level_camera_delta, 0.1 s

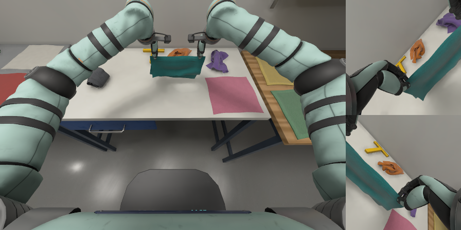R 121 317 481, 0 100 0, 0 0 100, 0, tips 14 36 102, 18 48 104, 3 48 104. L -80 318 482, 0 100 1, 0 1 -100, 0, tips 14 -35 102, 18 -48 104, 4 -49 104. Base. Head 0 50. Camera 1306, 0 87 50, 100 0 0

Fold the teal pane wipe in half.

Rt501508497i499493497m500498499 L500500500500500500499t500491496i499508497m500502499 B500500500
